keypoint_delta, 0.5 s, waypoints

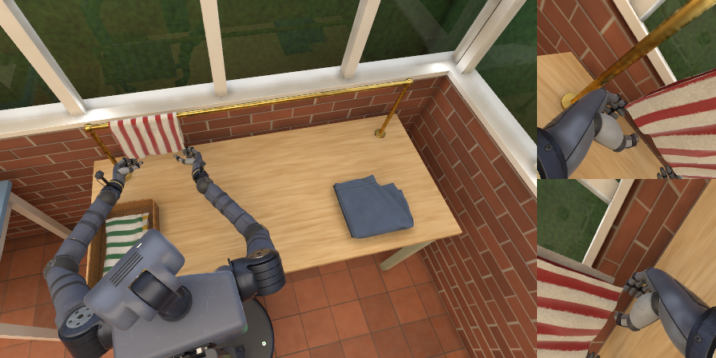R -360 1138 777, -90 3 43, 42 29 86, 44, tips 15 18 124, 21 76 125, 4 76 125, -13 77 122, -27 80 110. L -548 1139 732, 68 14 72, 72 -29 -63, 43, tips 15 -17 125, 21 -75 126, 4 -76 125, -13 -76 122, -27 -79 110. Base. Camera 1273, 3 87 50, 100 -3 0

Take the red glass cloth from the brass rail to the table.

R499477500507507512495497487t500507500i500492500m500491500r500489500l500494500 L500477500487506511512495489t500491500i500512500m500509500r500511500l500507500 B500500500
